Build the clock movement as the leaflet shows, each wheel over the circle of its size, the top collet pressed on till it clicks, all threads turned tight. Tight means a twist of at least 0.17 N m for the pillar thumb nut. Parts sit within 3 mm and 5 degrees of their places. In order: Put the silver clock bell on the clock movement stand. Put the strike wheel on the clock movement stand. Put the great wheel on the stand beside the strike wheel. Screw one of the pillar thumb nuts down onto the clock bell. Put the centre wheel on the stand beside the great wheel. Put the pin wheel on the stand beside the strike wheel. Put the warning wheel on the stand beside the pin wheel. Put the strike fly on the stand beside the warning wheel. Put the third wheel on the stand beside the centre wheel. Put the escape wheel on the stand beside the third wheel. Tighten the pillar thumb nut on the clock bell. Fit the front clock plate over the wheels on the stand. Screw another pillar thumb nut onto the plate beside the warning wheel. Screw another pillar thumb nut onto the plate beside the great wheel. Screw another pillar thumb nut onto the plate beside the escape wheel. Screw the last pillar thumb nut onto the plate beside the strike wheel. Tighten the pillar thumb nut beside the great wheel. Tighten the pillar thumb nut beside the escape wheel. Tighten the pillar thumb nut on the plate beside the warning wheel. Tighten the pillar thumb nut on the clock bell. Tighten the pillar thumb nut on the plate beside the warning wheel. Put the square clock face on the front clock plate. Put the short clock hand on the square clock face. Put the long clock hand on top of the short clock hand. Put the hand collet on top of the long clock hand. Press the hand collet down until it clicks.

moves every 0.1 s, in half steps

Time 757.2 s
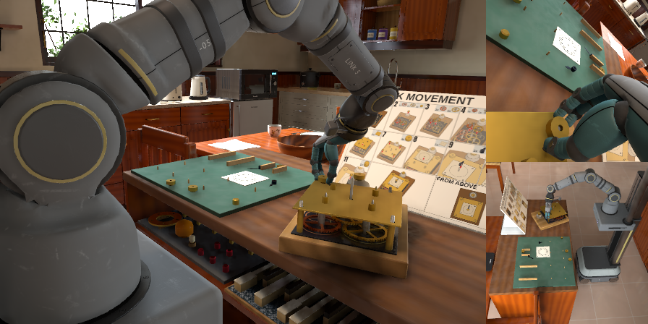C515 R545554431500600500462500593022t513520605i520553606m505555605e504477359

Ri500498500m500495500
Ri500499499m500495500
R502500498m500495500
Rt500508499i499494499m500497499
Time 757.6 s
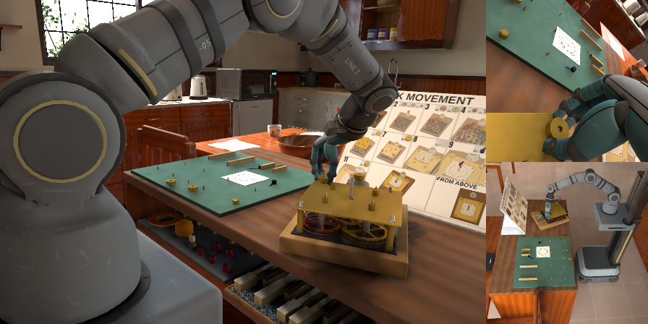C515 R544554431500600500462500593020t513519605i520552606m505551606e504477359

Rt501520494i498487496m500492495
Rt503531488i497482493m499487492
Rt503526490i497485494m499489494
R500500498500502500500t503523492
R500500498500508500500t504523492
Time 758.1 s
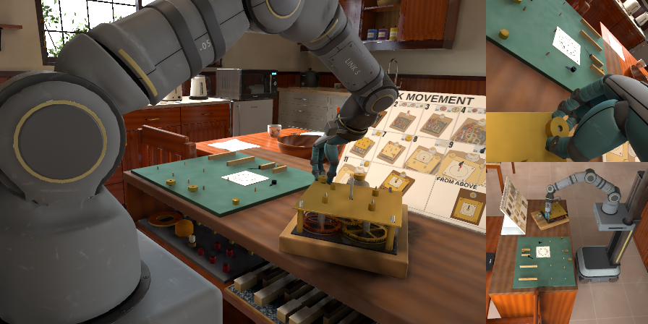C515 R544554431500600500463500593016t511522604i521551606m504550605e504477359

R502500498500514500500
R502500498500520500500t505526490i497484493m501489494
R502500498498524500500t506529488i497482493m500487494
R502498498498526500500t507532486i496481492m500486493
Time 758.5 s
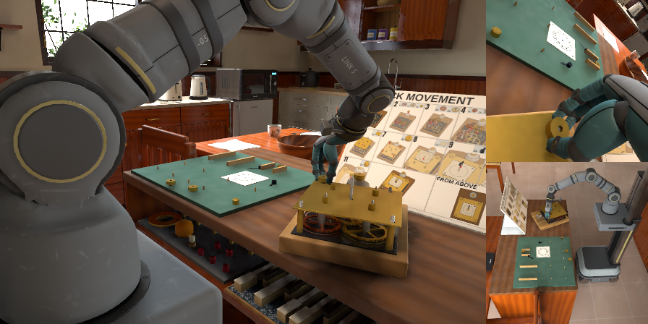C515 R545554431500600500471500596015t510522604i521550606m505550605e503475358

R500498498500524500500
R500500498500520500500t508529488i495483492m500487493
R502500498500514500500t510530487i498482492m499485492
R502500498500512500500t511532486i498481492
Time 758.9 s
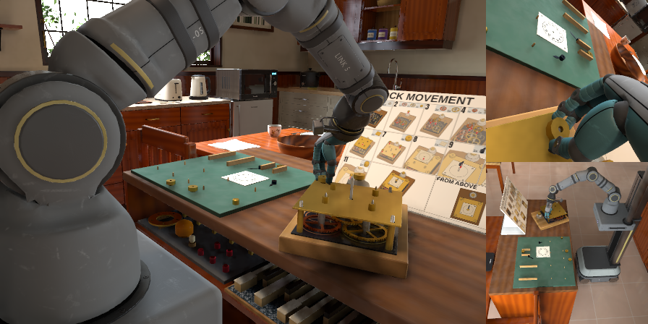C515 R545554431500600500482500598015t509523604i522549605m504551605e501473358

R500498498500510500500
R498498500500508500500i491481491m501490495
R496498499500510500500
R496500499500516500500t510530486i490480490
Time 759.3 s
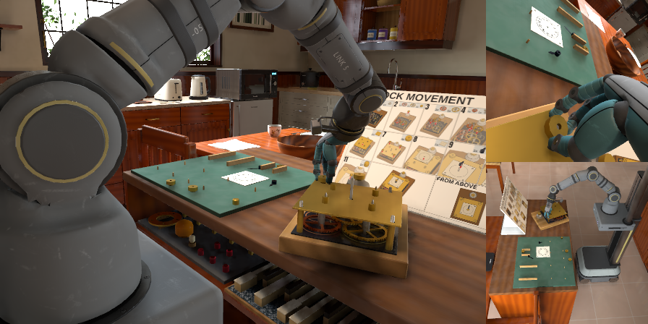C515 R545554431500600500487500599012t510524604i524550606m504547603e500472358

R496500499500520500500
R498500500500520500500
R498500500500516500500t512531486i495479491
hold
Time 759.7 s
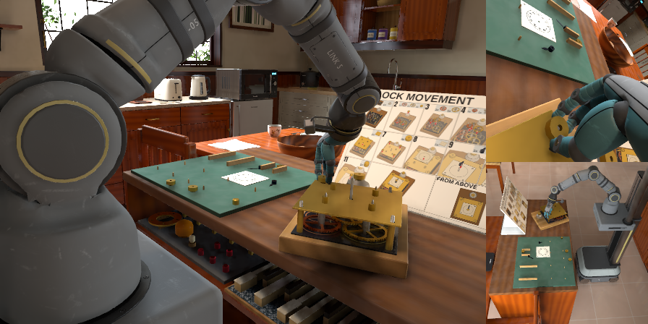C515 R545554431500600501497499600013t508524604i521551606m504548604e499470357

R500500500500500500500
Rt514531486
Ri498477489m501491495
hold
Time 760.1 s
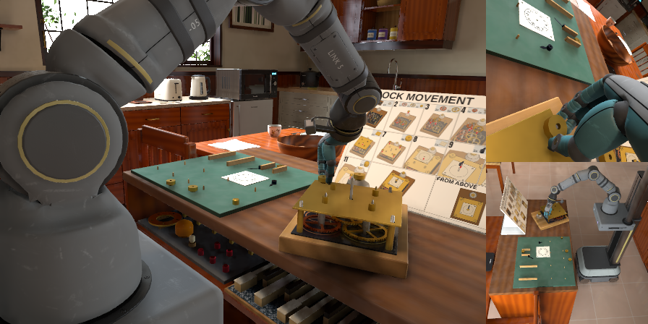C515 R546554431500600501497499600013t510524604i518552606m505546603e499470357

hold
R498498498500500500500t511529486i495475488m499494497
hold
Ri493473487m499501501
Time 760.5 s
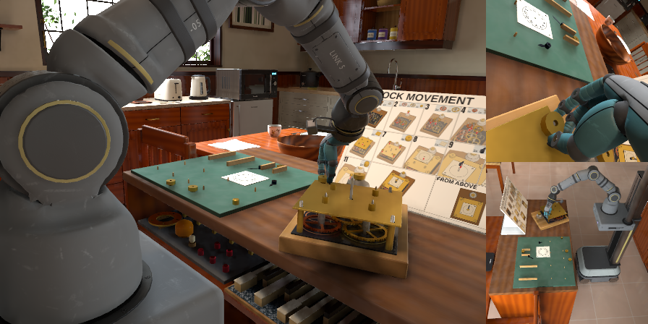C515 R547554431501600501498499600008t512527603i521553606m505541601e499470357

hold
hold
R498498500500500500500t509526488i495474488m500496497
hold
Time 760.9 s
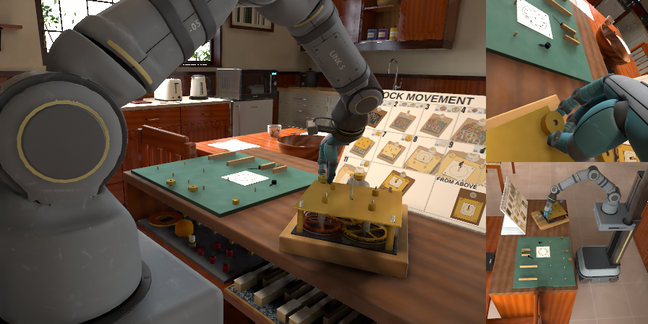C515 R547554431501600501498499600007t513527603i520553606m504540600e499470357

hold
Rt510527487i496474487m500499500
R500498500
Rt509526488i497475488
hold
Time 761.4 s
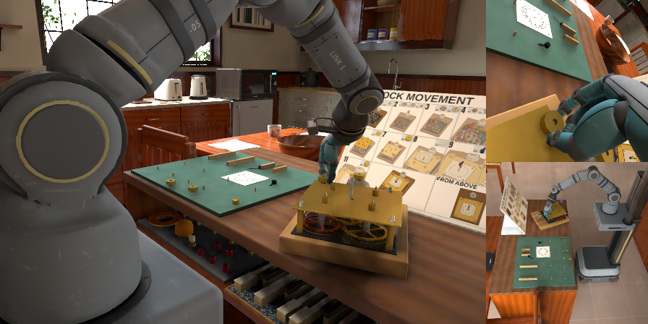C515 R547554431501600501498499600006t513527603i520553606m504538599e499471357

hold
Rt507520492i497480492
Rt503507498i500493498
Rt500499500i501500500m500501500
Rt500499500i500501500m500502500
Rt500499500i499501500
Rt501499500i499502500m500503501
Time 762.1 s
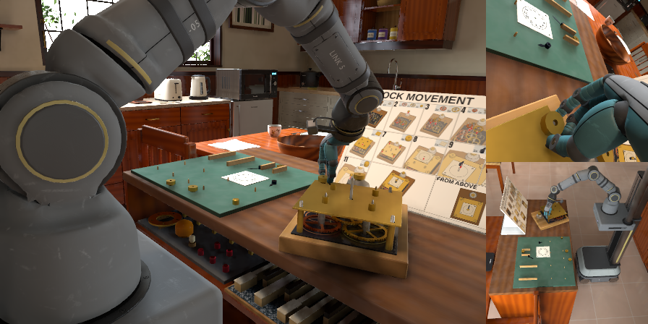C515 R547554431501600501498499600011t512524604i520555607m504539599e499471357

Rt501495500i500505499m500510502
Rt501490500i500508498m501520504
Ri500505499m501524505
R500500498t500496501m501516504
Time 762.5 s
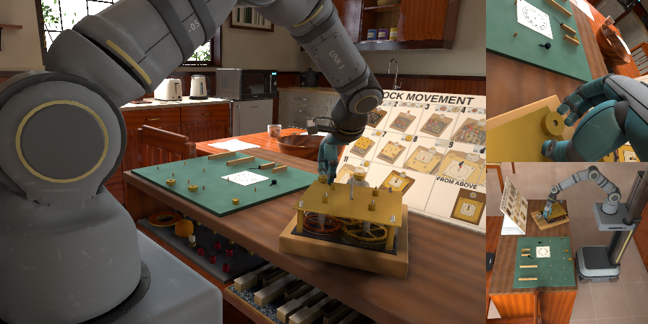C515 R547554431501600501498499600033t513516604i520562605m505560604e499470357

Rt499501500m500505502
Ri500499500
hold
Rt500501500
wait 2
R492498501500488502500
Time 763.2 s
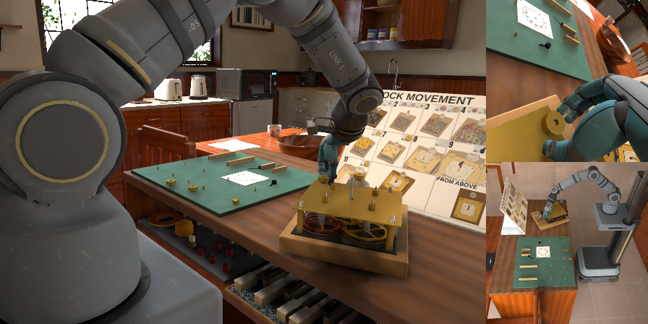C515 R547554431501600501498499600031t513518604i520561605m505561605e499470357

R484498502500474502500
R482498501498460502500
R486498500498452502500
R490500501498452502500
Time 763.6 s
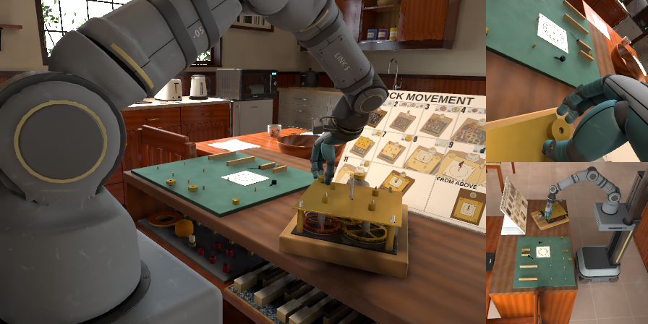C515 R544554431500600500477500597031t513518604i520561605m505561605e501473358

R494500499498458500500
R496500499500472500500
hold
R500498498500494500500
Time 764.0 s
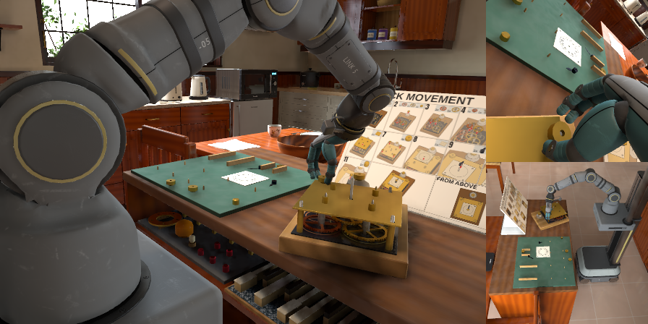C515 R543554431500600500463500593031t513518604i520561605m505561605e503476359

hold
hold
R500500500
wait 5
R506500499t500504500i500495500m500495500
R510500497502500500500
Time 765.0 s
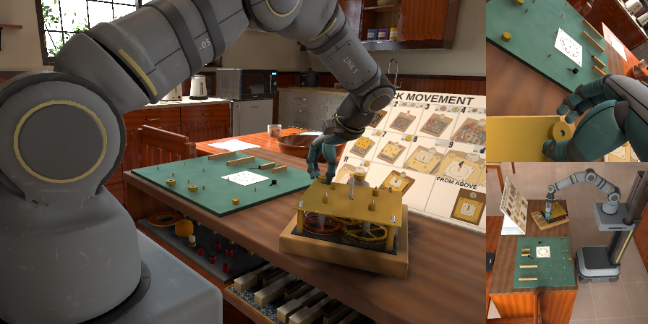C515 R543554431500600499462500592031t513518604i520561605m505561605e504477359

R510500497i500495500
Rt500498500i500495500m500495500
Ri500495500m500495500
R502498500i500495500
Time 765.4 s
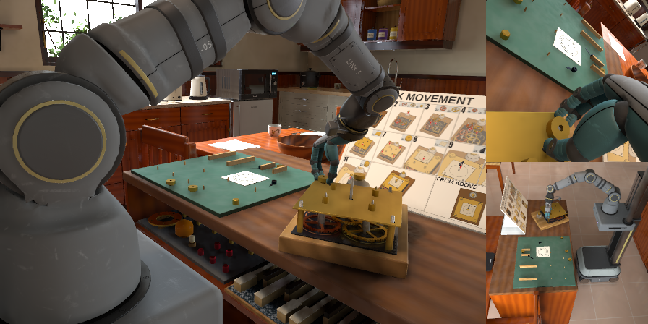C515 R544554431500600500462500593023t513519604i520554606m505554605e504477359

Rm500495500
Ri500500499m500495500
Ri500500499m500497500
Rt500508499i499494498m500497498
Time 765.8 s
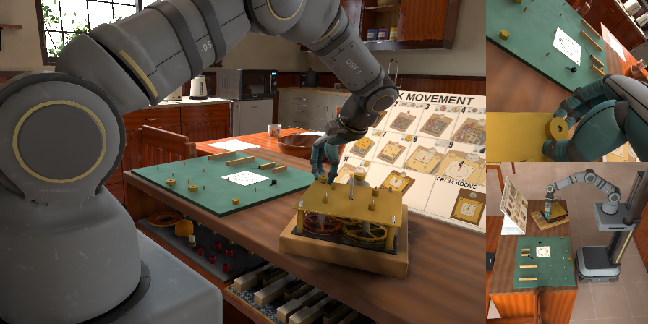C515 R545554431500600500462500592022t513518604i520553605m505551606e504477359

Rt501520495i498489497m500492495
Rt503530489i497484494m499487492
Rt503525491i498487495m499489494
Rt502513497i500496498m500499498
Rt501499500i501507500m501509500
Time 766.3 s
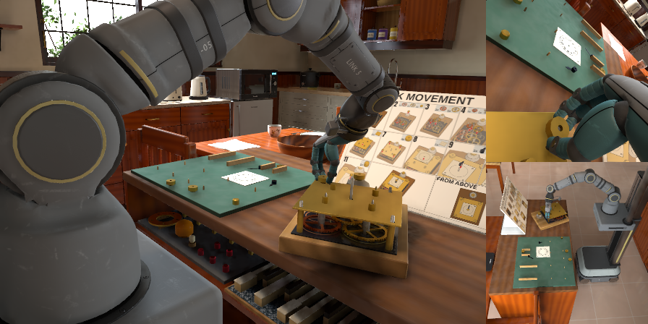C515 R545554431500600500462500592016t512523604i520552605m504551604e504477359

Rt501494501i500511500m501512501
Rt501492501i500511500m500512501
Ri500507500m500507501
Rt500497500i500502500m500502500
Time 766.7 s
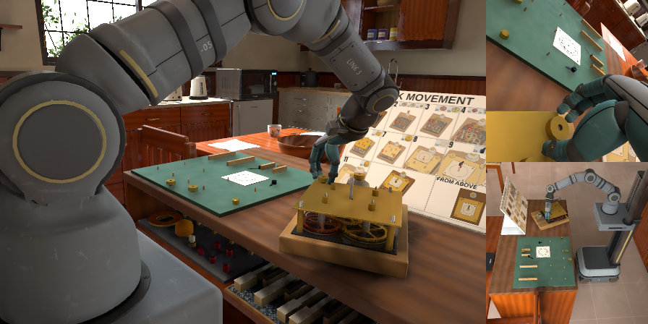C515 R545554431500600500462500592035t513516605i520563605m505563605e504477359

hold
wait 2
R500482500
R500466500
R500450500
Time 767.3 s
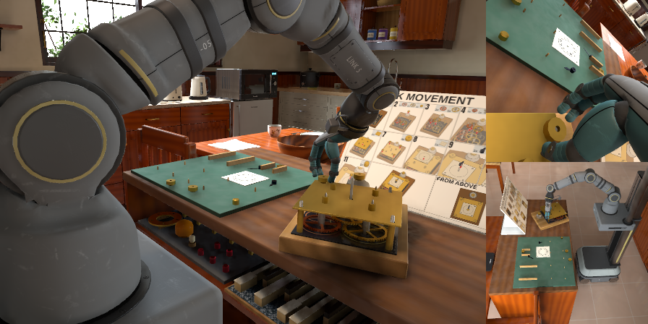C515 R545552431500600500462500592035t513516604i520563605m505563605e504477359

R500448498
R500460498
hold
hold
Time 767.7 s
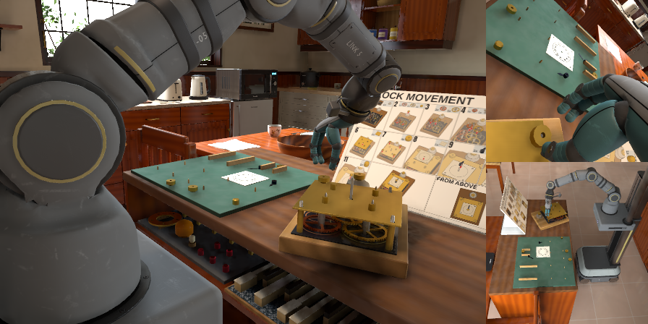C515 R545546431500600500462500593035t513516604i520563605m505563605e502474358

hold
hold
Rt500498500i500502500m500502500
Rt500492500i500508500m500508500
Rt500487500i500513500m500513500
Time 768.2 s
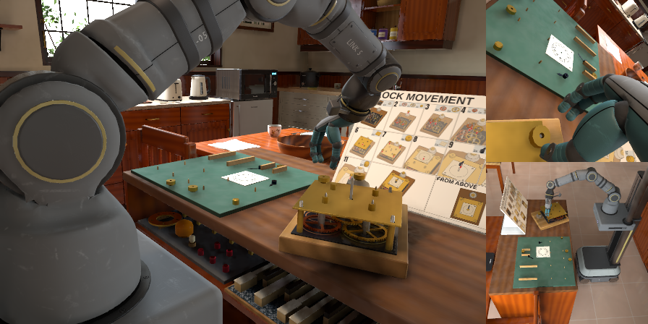C515 R545545431500600500462500592043t513512604i520567605m505567605e502474358

Rt500483500i500517500m500517500
Rt500481499i500515500m500518500
Rt500485499i500514499m500515500
hold
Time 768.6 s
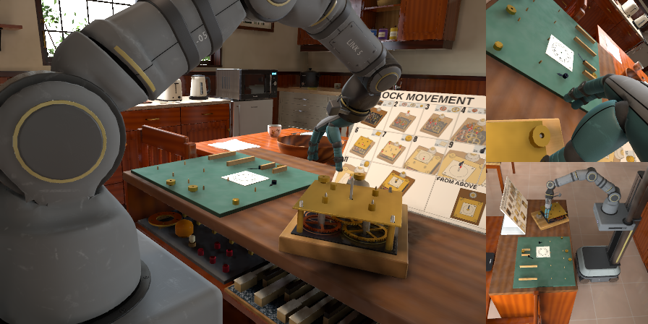C515 R545545431500600500462500592081t513492604i520587605m505588605e502474358

hold
hold
R500500500500498500500t500502501m500499500
R500500500500490498500t500510501i500494501m500494500
R500500500500480498500t500516501i500489501m500488500
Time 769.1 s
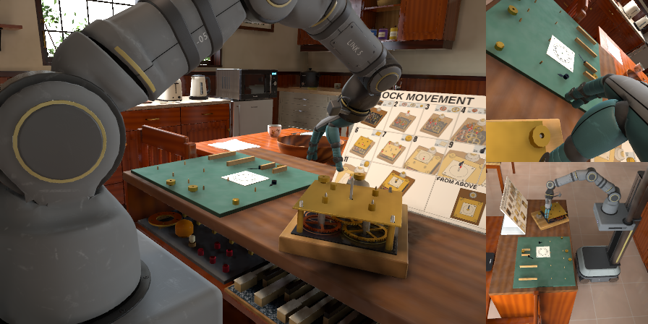C515 R545545431500600500460500591080t512493604i520586605m505586605e503474358

R500500500500464500500t500512501i500487501m500488500
R502504498498454500500t501509500i500489500m500488500
R502506498500454500500i500489500m500488500
R500508498500460500500t500501498i500489500m500488500
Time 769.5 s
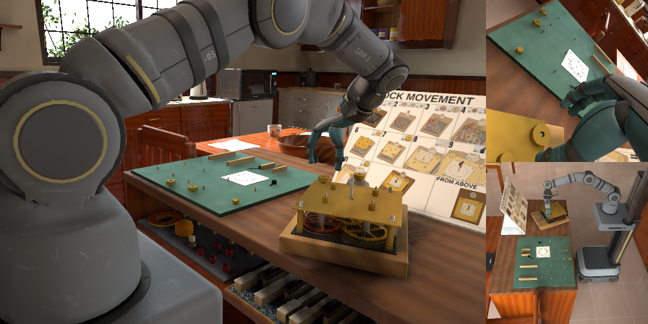C515 R545546431500600500440500580053t513506605i520571606m505571605e506481360

R500506498500474500500t500505499i500489500m500489500
Rt500511500i500495500m500495500
Rt500501500i500499500m500499500
Rt500509499i499495499m500495499
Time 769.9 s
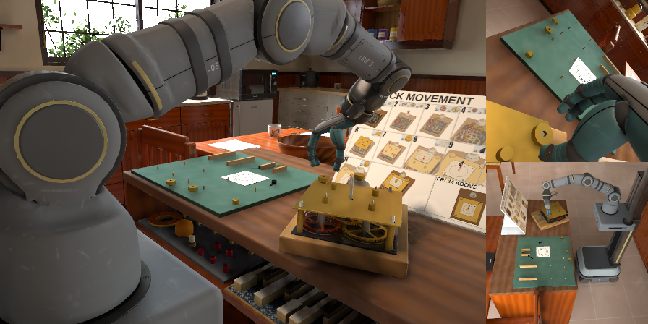C515 R545547431500600500433500575040t513511605i520564606m505564605e507485362

Rt500501500i500498500m500498500
Rt500505500
Rt500506499i500497499m500497499
Rt501518496i499491498m500492497
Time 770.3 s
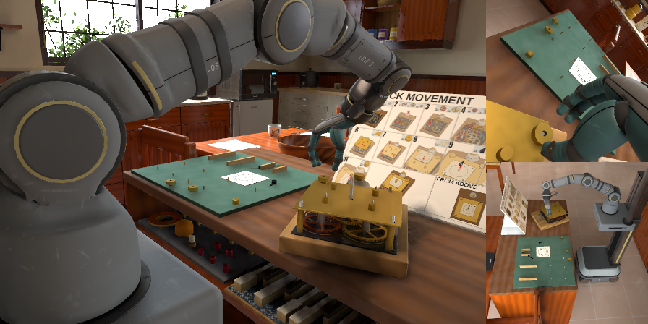C515 R545547431500600500433500575033t513516604i520561605m505561605e507485362

Rt500502500i500499500m500499500
Rt500497501i500503501m500503501
hold
hold
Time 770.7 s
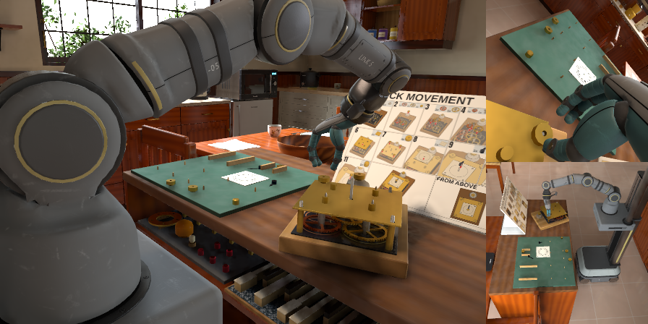C515 R545547431501600500433500575030t513518604i520561605m505561605e507485362

R500510500
R498522500
R498530500
R500532500
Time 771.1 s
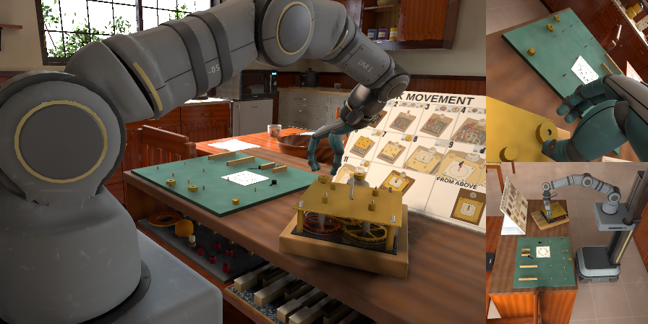C515 R544549431500600500433500575031t513518604i520561606m505561605e507486362

R500530500
R500526500
R500518500
hold
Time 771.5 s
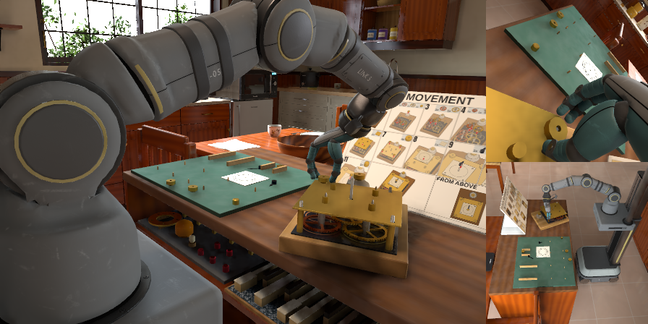C515 R544554431500600500433500575031t513518604i520561606m505561605e508487363

hold
hold
hold
R500498498500490502500
R500498498500480502500
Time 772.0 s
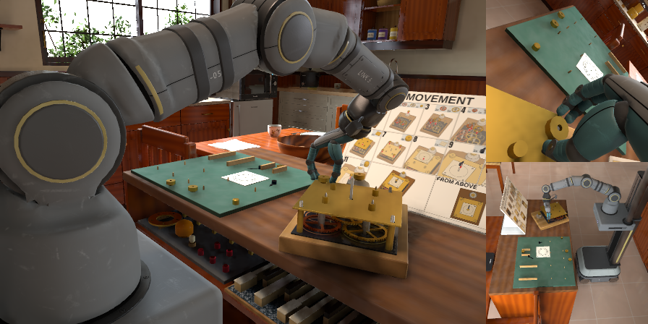C515 R544554431500600500432500573031t513518604i520561606m505561605e508488363

R500498498500470502500
R500500498500470500500
R500500498500478500500
hold
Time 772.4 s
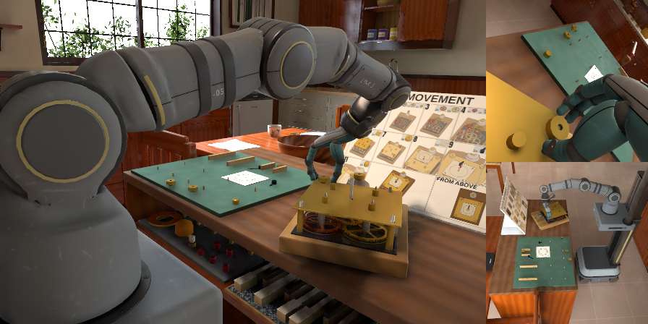C515 R545554431500600500422500562031t513518604i520561606m505561605e509495365

R500498498500494500500
R500498498
hold
hold
R500500500t500506500i500494500m500495500
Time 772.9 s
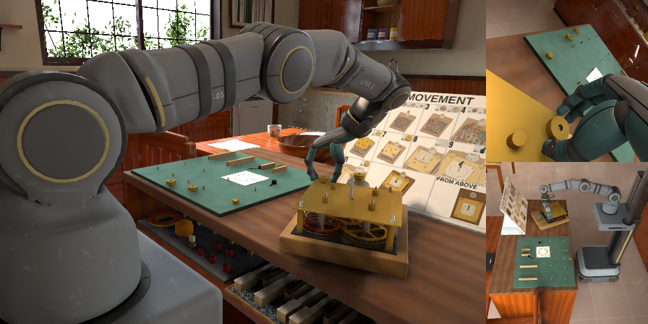C515 R544554431500600500421500561031t513518604i520561606m505561605e509497366

hold
Ri500494500m500495500
Rt499500500i500494500m500495500
Rt500499500i500494500m500495500
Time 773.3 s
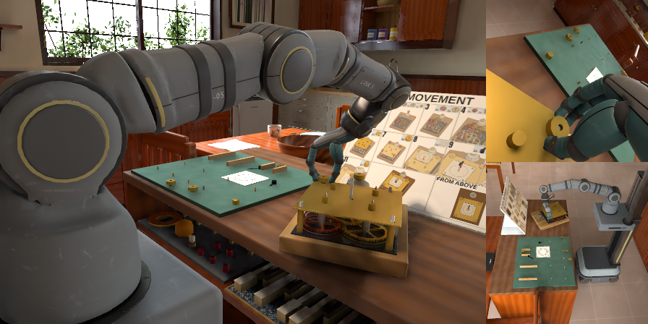C515 R544554431500600500421500561022t513521605i520555606m505556605e509497366

Ri500499500m500495500
R502500500m500495500
Rt500507498i499494498m500498499
Rt501519494i498488496m499493496
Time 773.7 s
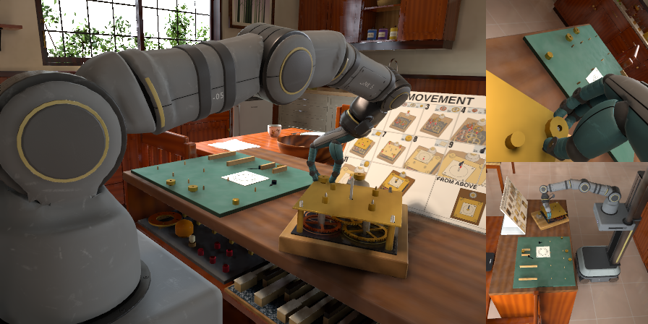C515 R544554431500600500421500561021t513520605i520554606m505552606e509497366

Rt502526491i498485495m499490495
Rt502525491i498485495m499489495
Rt502527490i497483494m500488495
R500498500502502500500t502524491i497484494m500490495
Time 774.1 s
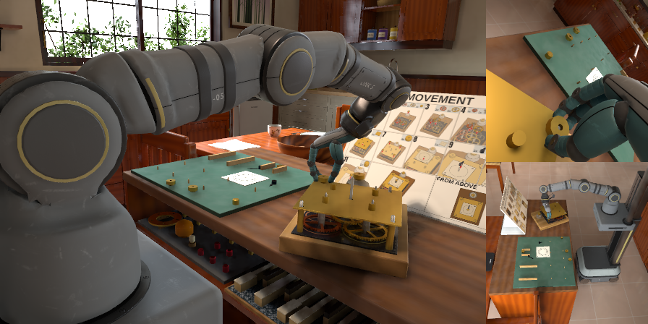C515 R545554431500600500421500561016t513523604i520552606m505551605e509497366

R500498498502506500500t501524491i497485494
R500500498500512500500t502527489i498484494m500489495
R498498498500518500500t502530487i497482493m500488494
R500498498500522500500t503531486i496482492m500487493
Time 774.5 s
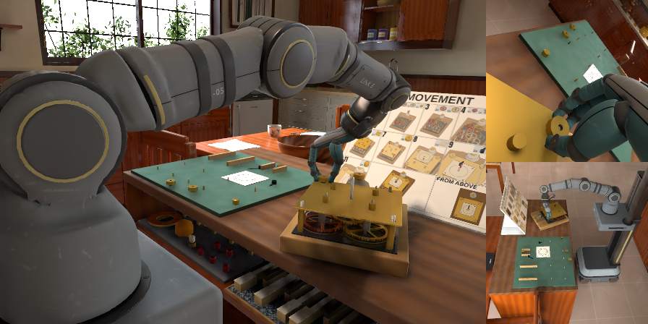C515 R545554431500600500424500565015t513523604i521552606m505551605e509494365

R500498498500524500500
R500498498500526500500
R501500496500526500500t505528488i499482493m499488494
R501500496500526500500t506531486i500480492m499486493
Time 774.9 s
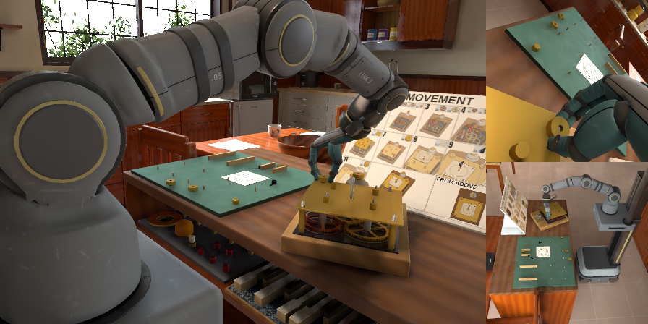C515 R544554431500600500434500575016t510524604i517553606m506551605e508488363

R501500496500526500500
R501498496500526500500
R501498496500524500500
R501498496500520500500
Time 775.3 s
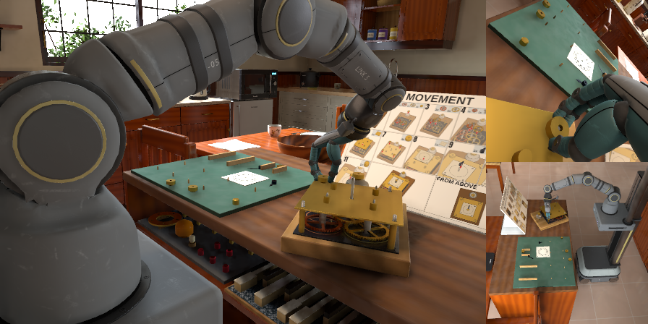C515 R544554431500600501445499583015t509524604i521552606m507551605e507483360

hold
Rt510530487
hold
Rt511531486
hold
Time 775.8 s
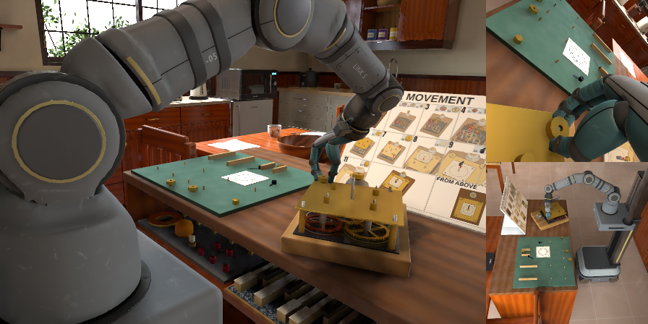C515 R544554431500600501449499586015t508524604i521551605m507551605e506481360

hold
R500498498500504500500t512531486
R500498498500510500500
R500498498500516500500
R500498498500520500500t513531485m497485492
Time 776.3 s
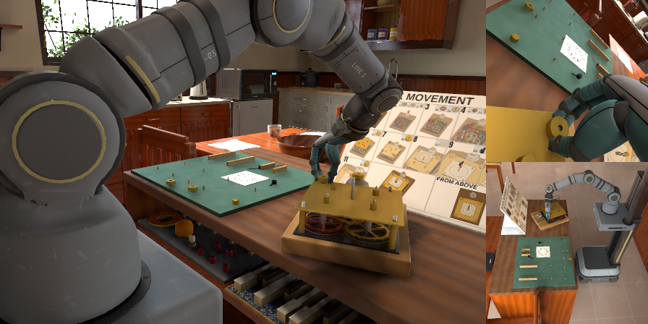C515 R545554431500600500454499589015t509524604i521551605m508551604e506480359

R500498498500524500500
R500498498500526500500
R500498498500528500500
R500498500500528500500
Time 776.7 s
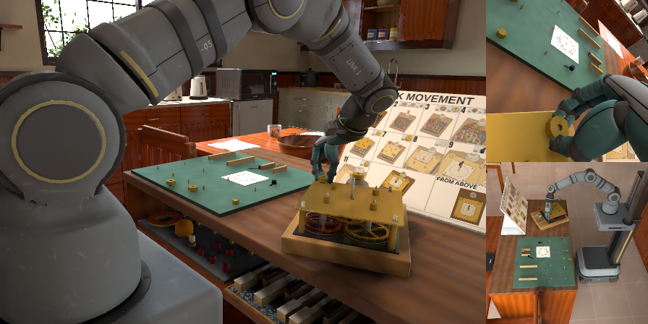C515 R545554431500600500466499594014t509525604i521551605m507551604e504477358

R500498500500524500500t515531485
R498498500500518500500
R498498500500514500500
R498498500500512500500t517531485m497485492
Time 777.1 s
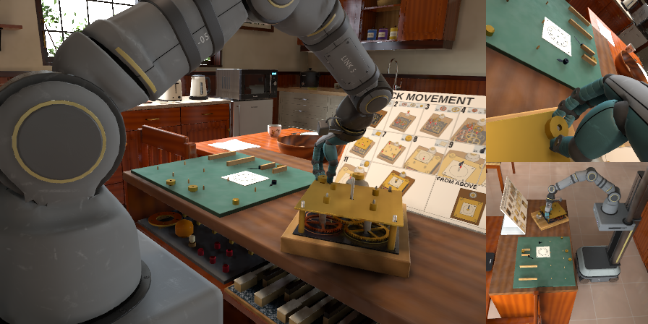C515 R545554431500600501475499597014t508525603i521551605m508551604e503474357

R498498498500510500500
R498498498500510500500
R498498498500510500500t518531485m496484492
R498498500500510500500
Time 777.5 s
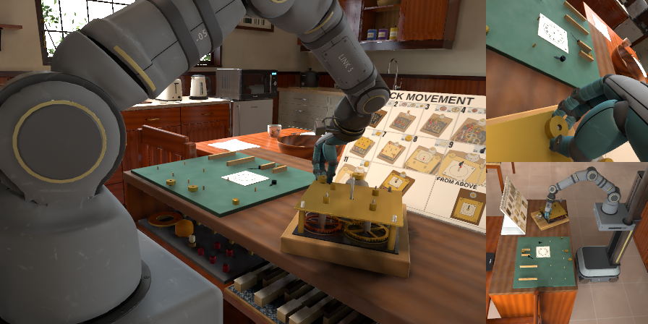C515 R545554431500600501480499598011t509525603i521551606m503547603e502473357

Rt519531484i495481491m499486493
R498500500498508500500t518531484i495479490m503500500
R498498498500498500500
R492498499t515529485m500499500
